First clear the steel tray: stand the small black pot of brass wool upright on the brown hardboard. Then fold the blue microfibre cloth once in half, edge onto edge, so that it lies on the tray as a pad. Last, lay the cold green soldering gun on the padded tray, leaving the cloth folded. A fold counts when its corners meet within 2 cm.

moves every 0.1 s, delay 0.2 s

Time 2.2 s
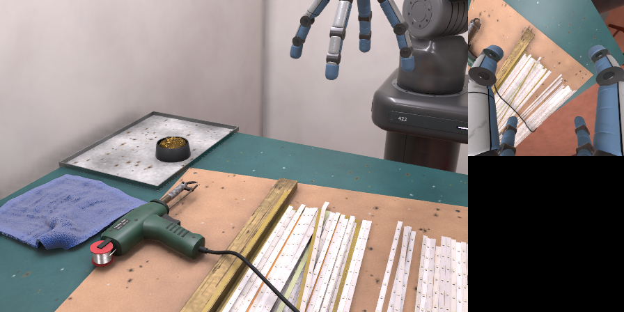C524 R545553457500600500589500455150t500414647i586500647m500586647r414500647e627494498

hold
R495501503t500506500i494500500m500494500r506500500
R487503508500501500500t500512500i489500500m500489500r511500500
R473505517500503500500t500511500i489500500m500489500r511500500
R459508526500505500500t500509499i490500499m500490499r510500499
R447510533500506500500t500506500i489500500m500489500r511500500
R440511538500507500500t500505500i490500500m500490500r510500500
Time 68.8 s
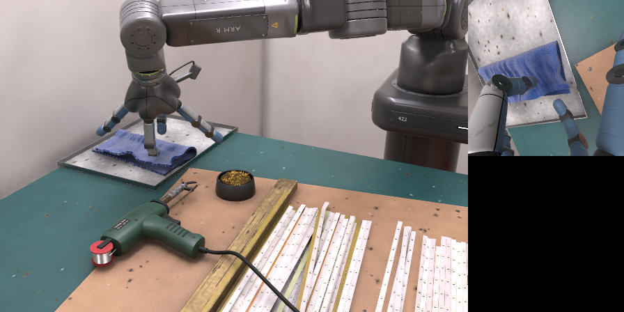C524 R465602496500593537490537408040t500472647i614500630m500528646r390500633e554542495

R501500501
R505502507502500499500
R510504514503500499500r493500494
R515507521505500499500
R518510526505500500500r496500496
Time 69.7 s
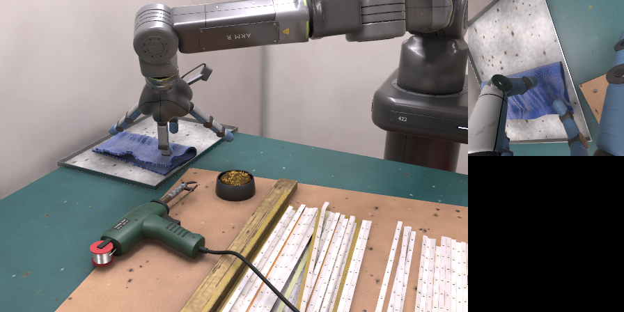C524 R470605504500591543490542410040t500472647i614500630m500528646r388500632e560542490

R500511494
R498506490r499500499
R496502487
R495501486
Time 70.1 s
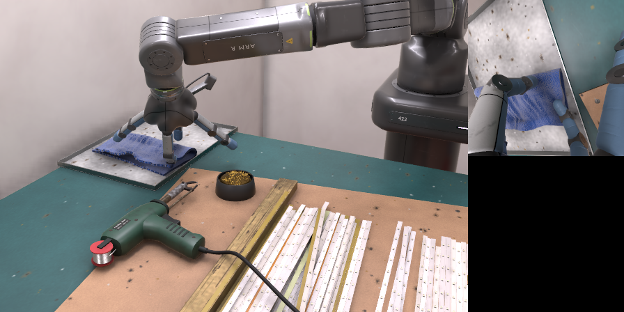C524 R471610504500590544490544411040t500472647i614500630m500528646r386500629e562544488

R495501485
R495501486m501501501
R495500486
R494497487
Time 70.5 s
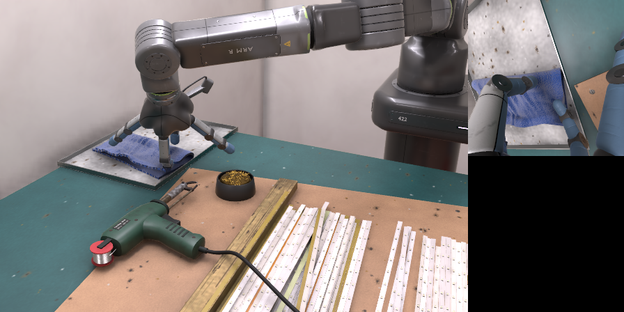C524 R470610500500590544490544411039t500472647i614500630m500527646r385500629e560545489

R493489490498500500500m500502501
R491480494496500500500
R490475496494500500500
R491475497494500500500
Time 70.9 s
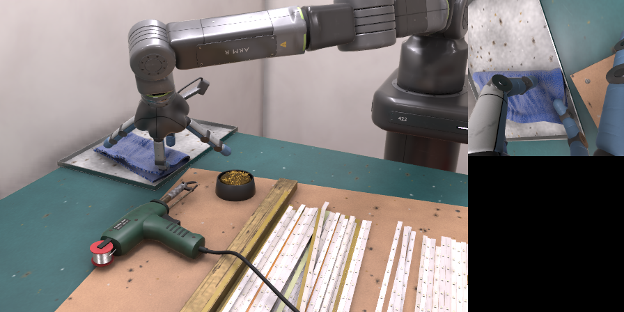C524 R468609496500590543490543410040t500472647i614500630m500528647r385500629e557546491

R494482498m500500499
hold
hold
hold
